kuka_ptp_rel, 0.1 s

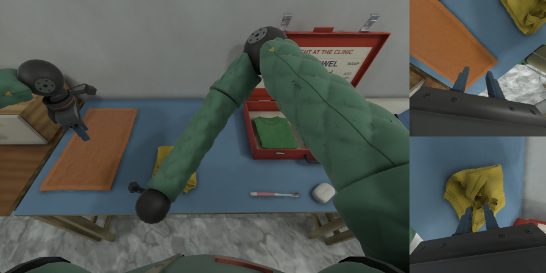R joints 91 -5 -127 130 -142 99 56, 443 138 66, 70 0 -71, 71 0 70, 26. L joints 98 81 -104 132 -94 85 -9, 537 416 223, 0 1 -100, -86 -50 0, 38. Torso joints 710. Base. Head 0 50. Camera 138 8 684, 64 0 -77, 0 -100 1

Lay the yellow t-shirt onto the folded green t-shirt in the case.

R: PTP_REL {A1 0.65, A2 1.11, A3 1.23, A4 0.53, A5 1.40, A6 -1.20, A7 -1.12}
R: GRIP(29.1)
